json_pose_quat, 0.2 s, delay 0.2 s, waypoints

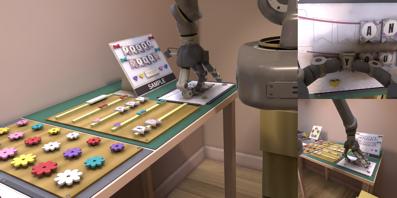R 319 -343 3, -3 -9 -100, -40 -91 9, 21, tips 0 -24 158, 30 120 161, 0 20 160, -30 123 159. Camera 151 700 321, 29 -91 -30, -96 -28 -9
{"arm": {"position": [0.319, -0.343, 0.003], "rotation": [0.047, 0.978, -0.205, -0.007], "gripper": 0.021, "thumb": [0.000, -0.024, 0.158], "index": [0.030, 0.120, 0.161], "middle": [0.000, 0.020, 0.160], "ring": [-0.030, 0.123, 0.159]}}

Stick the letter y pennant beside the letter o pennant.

{"arm": {"position": [0.318, -0.343, 0.003], "gripper": 0.030, "thumb": [0.000, -0.028, 0.158], "middle": [0.000, 0.026, 0.160]}}
